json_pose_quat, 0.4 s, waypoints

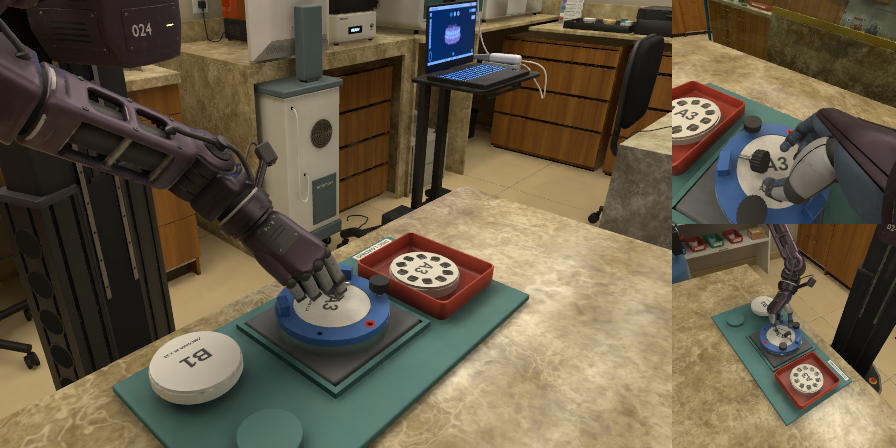R 475 -184 72, 16 42 -89, 94 -34 0, 22, tips 13 16 104, 13 63 105, 5 37 62, -8 34 55, -18 33 50. Base. Camera 699 -678 427, -34 82 -45, 92 39 0
{"arm": {"position": [0.475, -0.184, 0.072], "rotation": [0.132, -0.797, -0.557, -0.191], "gripper": 0.022, "thumb": [0.013, 0.016, 0.104], "index": [0.013, 0.063, 0.105], "middle": [0.005, 0.037, 0.062], "ring": [-0.008, 0.034, 0.055], "little": [-0.018, 0.033, 0.050]}, "base": [0.000, 0.000, 0.000]}

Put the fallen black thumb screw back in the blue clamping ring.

{"arm": {"position": [0.481, -0.166, 0.065], "rotation": [0.133, -0.795, -0.561, -0.191], "thumb": [0.012, 0.016, 0.104], "index": [0.013, 0.064, 0.105]}}
